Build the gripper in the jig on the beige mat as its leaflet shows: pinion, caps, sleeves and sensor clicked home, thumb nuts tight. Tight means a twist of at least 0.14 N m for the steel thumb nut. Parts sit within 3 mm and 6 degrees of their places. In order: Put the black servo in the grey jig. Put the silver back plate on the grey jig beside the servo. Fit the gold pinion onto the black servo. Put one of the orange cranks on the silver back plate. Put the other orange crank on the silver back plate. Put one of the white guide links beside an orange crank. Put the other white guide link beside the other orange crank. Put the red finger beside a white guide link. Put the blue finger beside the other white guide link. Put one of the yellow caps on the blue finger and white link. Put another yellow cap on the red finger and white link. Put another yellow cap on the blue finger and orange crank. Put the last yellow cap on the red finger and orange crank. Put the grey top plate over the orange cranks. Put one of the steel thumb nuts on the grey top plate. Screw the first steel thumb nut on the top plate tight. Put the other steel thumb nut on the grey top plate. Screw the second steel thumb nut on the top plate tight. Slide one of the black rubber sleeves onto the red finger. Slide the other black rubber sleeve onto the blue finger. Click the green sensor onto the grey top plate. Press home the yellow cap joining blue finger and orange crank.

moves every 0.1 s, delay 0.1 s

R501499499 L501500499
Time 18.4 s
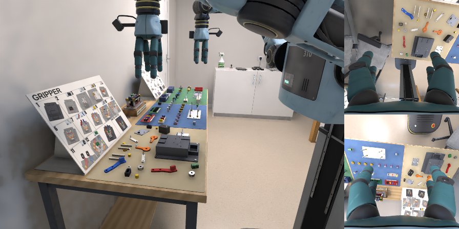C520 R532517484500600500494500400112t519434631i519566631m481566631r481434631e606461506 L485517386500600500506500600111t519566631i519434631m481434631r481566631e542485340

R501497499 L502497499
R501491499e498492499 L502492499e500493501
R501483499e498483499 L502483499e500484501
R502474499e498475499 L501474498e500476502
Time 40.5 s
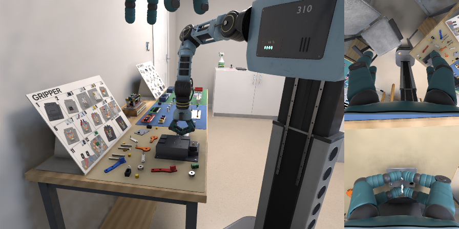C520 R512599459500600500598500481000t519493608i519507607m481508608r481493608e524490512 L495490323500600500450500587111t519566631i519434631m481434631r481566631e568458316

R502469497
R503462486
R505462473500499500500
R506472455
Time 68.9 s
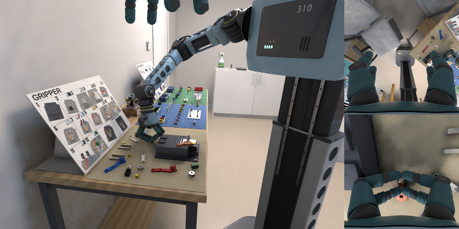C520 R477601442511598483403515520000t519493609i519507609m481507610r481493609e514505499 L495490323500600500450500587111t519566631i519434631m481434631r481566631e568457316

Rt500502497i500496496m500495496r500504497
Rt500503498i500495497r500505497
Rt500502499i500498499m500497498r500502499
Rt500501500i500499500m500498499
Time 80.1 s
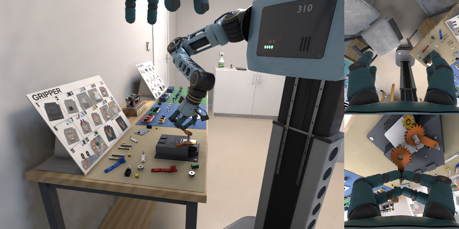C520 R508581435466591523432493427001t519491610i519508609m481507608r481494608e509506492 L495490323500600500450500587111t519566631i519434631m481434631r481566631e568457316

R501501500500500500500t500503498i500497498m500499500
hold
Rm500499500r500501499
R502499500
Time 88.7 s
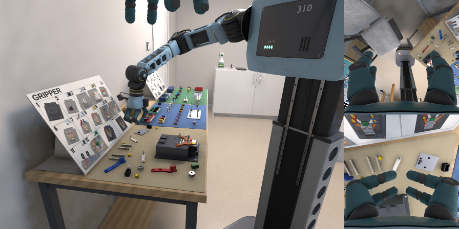C520 R457584451492600504546500589016t519484609i519516609m481516609r481484609e511500498 L495490323500600500450500587111t519566631i519434631m481434631r481566631e568457316

R481531505503523504500e488517477
R493531502502510502500
R499523500
R501512499
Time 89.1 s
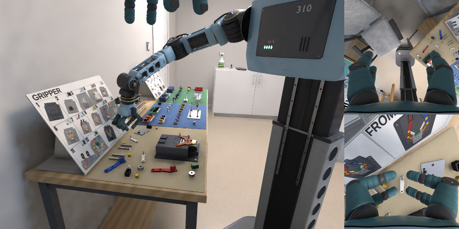C520 R449594453490599509569500573016t519484609i519516609m481516609r481484609e508505491 L495490323500600500450500587111t519566631i519434631m481434631r481566631e568457316

hold
hold
hold
hold
hold
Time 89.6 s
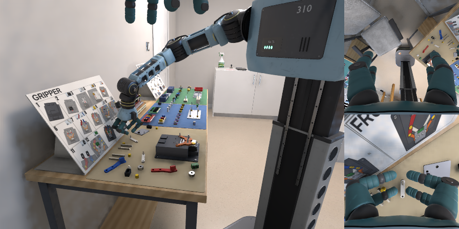C520 R449596453490599510569500573016t519484609i519516609m481516609r481484609e508505491 L495490323500600500450500587111t519566631i519434631m481434631r481566631e568457316

hold
R502502501
R502506501500501500500
R502510502
R502512502500502500500
R502512501
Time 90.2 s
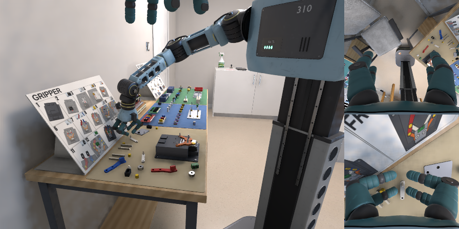C520 R450598453490599510569500572016t519484609i519516609m481516609r481484609e508507490 L495490323500600500450500587111t519566631i519434631m481434631r481566631e568457316

R502510500t500505500i500495500m500495500r500505500
R502506499
R501503500t500505500i500495500r500505500
Rt500505500i500495500m500495500r500505500
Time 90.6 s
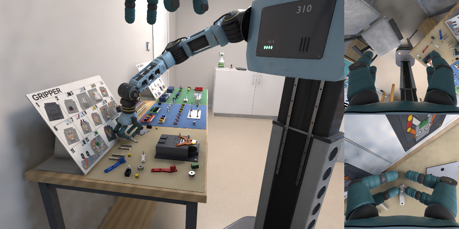C520 R450602453490599510570500572008t519488609i519512609m481512609r481488609e508508489 L495490323500600500450500587111t519566631i519434631m481434631r481566631e568457316

Rt500505500i500495500m500495500r500505500
Rt500505500i500495500m500495500r500505500
Rt500504500i500495500m500501500r500499500
Rt500500499i500499499m500498498r500502498
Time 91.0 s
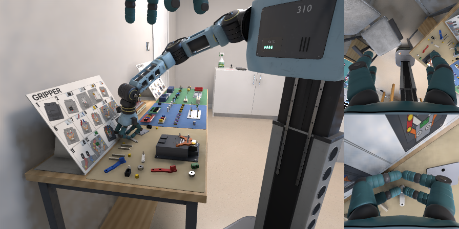C520 R450602454490599510570500572000t519493609i519508609m481509610r481491610e508508489 L495490323500600500450500587111t519566631i519434631m481434631r481566631e568457316

Rt500500498i500499498
Rm500497498r500503498
R502498500
R502494500
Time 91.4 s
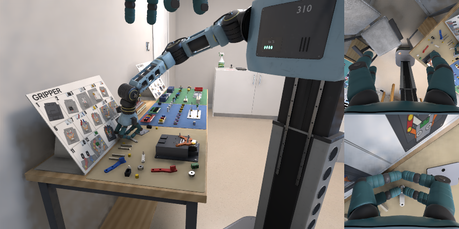C520 R450602454490599510570500572000t519493608i519507608m481509609r481491609e508508489 L495490323500600500450500587111t519566631i519434631m481434631r481566631e568457316

R502489500
R502477499
R504467497500498500500
R513461489499493500500
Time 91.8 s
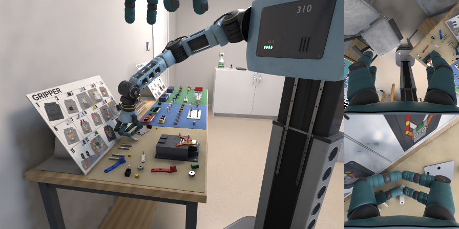C520 R450598453490599510570500572000t519493608i519507608m481509609r481491609e508507490 L495490323500600500450500587111t519566631i519434631m481434631r481566631e568457316

R525463480500486500500
R538473470500477500500
R547485462501470500500
R552494458500462499500
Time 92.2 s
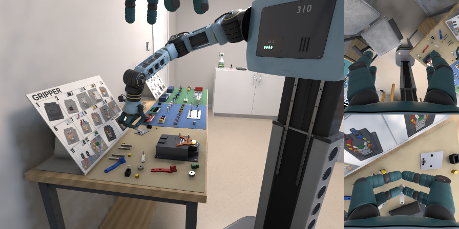C520 R460586445487599507552501586000t519493608i519507608m481509609r481491609e510501497 L495490323500600500450500587111t519566631i519434631m481434631r481566631e568457316

R552498458500456499500
R551499459500452499500
R551499459500451499500
R551499459500457499500
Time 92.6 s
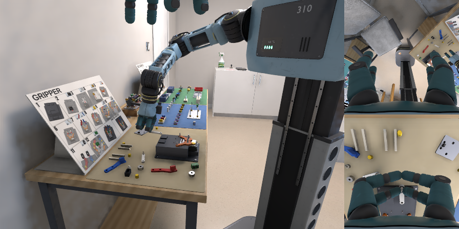C520 R477585431485599500501500600000t519493608i519507608m481509609r481491609e511502497 L495490323500600500450500587111t519566631i519434631m481434631r481566631e568457316

R549499460500464499500
R543499465500473500500e492509485
R535499471500480500500
R524501481500487500500
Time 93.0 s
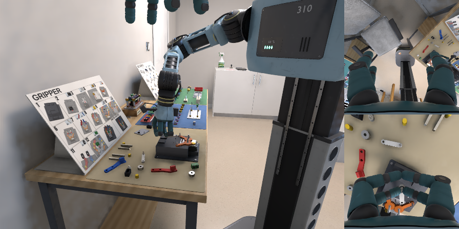C520 R492585418486599495465500594000t519493608i519507608m481509609r481491609e508505492 L495490323500600500450500587111t519566631i519434631m481434631r481566631e568457316

R515503489
R508502495499497499500
R504501498
hold
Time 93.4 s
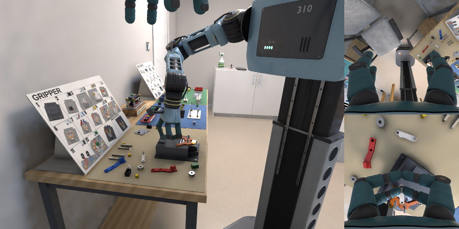C520 R495586415487599494459500591000t519493608i519507608m481509609r481491609e508506490 L495490323500600500450500587111t519566631i519434631m481434631r481566631e568457316

R501500500500500500500
hold
hold
R501499500
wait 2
R501500500501500499500
R501502501501500497500
R501503500
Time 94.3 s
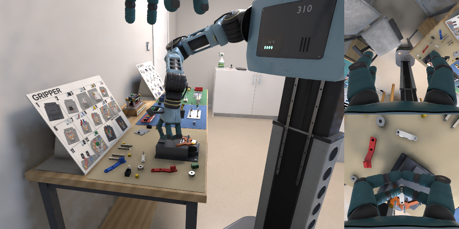C520 R495586415487599494459500591000t519493608i519507608m481509609r481491609e508506490 L495490323500600500450500587111t519566631i519434631m481434631r481566631e568457316

R501504500
R501504500
R501505500
R501505500
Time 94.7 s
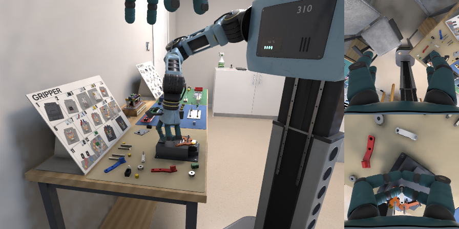C520 R495588415490599495459501591000t519493608i519507608m481509609r481491609e508507490 L495490323500600500450500587111t519566631i519434631m481434631r481566631e568457316

R501505500
R501504500
R501504500
R501504500
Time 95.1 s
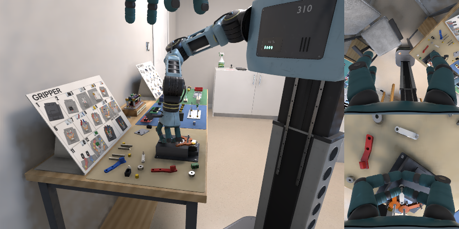C520 R495590415490599495459501591000t519493608i519507608m481509609r481491609e508507489 L495490323500600500450500587111t519566631i519434631m481434631r481566631e568457316

R501504500
R501503500
R501503500
hold
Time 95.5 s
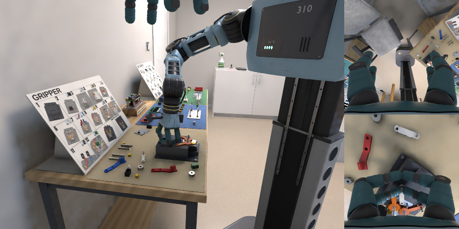C520 R495591415490599495459501591000t519493608i519507608m481509609r481491609e508508489 L495490323500600500450500587111t519566631i519434631m481434631r481566631e568457316

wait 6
R501499500t500499500i500500499m500498499r500502499
R501498500t500497500i500503500m500501499r500499499
Rt500494501i500506501m500504500r500496500
Rt500493501i500507501m500505500r500495500
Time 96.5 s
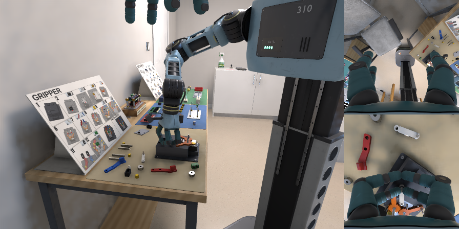C520 R495592416490599495459501591000t519492608i519508608m481510609r481491609e508508489 L495490323500600500450500587111t519566631i519434631m481434631r481566631e568457316

Rr500495501
Rr500497500
hold
R502499499
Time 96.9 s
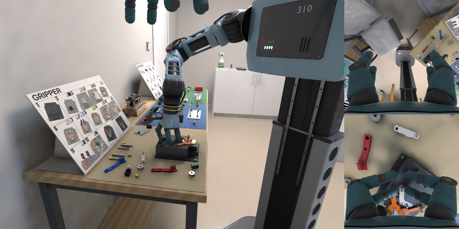C520 R495591416490599495459501591013t519485609i519514609m481514609r481485609e508508489 L495490323500600500450500587111t519566631i519434631m481434631r481566631e568457316

R502495499
R500491500501500499500
R490489500502505496500
R479490499504511492500
R465493498505518487500
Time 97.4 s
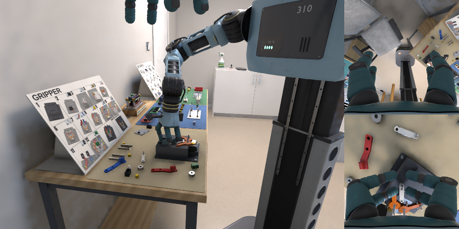C520 R493589416492600496462500592013t519485609i519514609m481514609r481485609e507507488 L495490323500600500450500587111t519566631i519434631m481434631r481566631e568457316

R458498497505522484500
R461507497503520485500
R472516498502515489500
R485519500501508494500
